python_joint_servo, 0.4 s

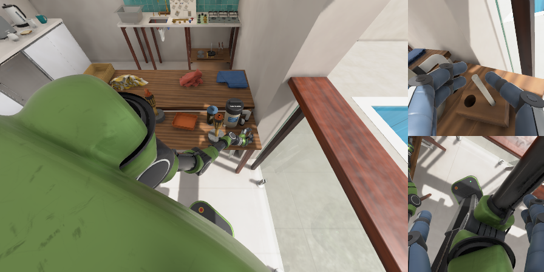R joints 52 98 131 -36 106 37, 204 -264 1593, 7 -2 -100, -32 -95 0, 126, tips 0 -75 146, 12 74 147, -12 74 147. L joints 0 21 45 70 -39 -15, 752 140 869, 96 -7 -26, -20 -85 -50, 26, tips 0 22 145, 12 -21 147, -12 -21 146. Torso joints 730. Base. Head 40 57. Camera 88 43 1722, 42 35 -84, 64 -77 0
right.servo_j([0.905, 1.717, 2.283, -0.634, 1.844, 0.646])
right.gripper.move(0.126)
right.move_thumb(0.000, -0.075, 0.146)
right.move_index(0.012, 0.074, 0.147)
right.move_middle(-0.012, 0.074, 0.147)
left.servo_j([-0.008, 0.371, 0.783, 1.214, -0.689, -0.265])
left.gripper.move(0.026)
left.move_thumb(0.000, 0.022, 0.145)
left.move_index(0.012, -0.021, 0.147)
left.move_middle(-0.012, -0.021, 0.146)
torso.move(0.730)
base.move(0.000, 0.000, 0.000)
head.move(0.691, 0.999)

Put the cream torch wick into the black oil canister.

right.servo_j([0.906, 1.717, 2.283, -0.634, 1.843, 0.646])
left.servo_j([-0.009, 0.370, 0.785, 1.211, -0.690, -0.262])
left.gripper.move(0.014)
left.move_thumb(0.000, 0.016, 0.145)
left.move_index(0.012, -0.013, 0.147)
left.move_middle(-0.012, -0.015, 0.146)
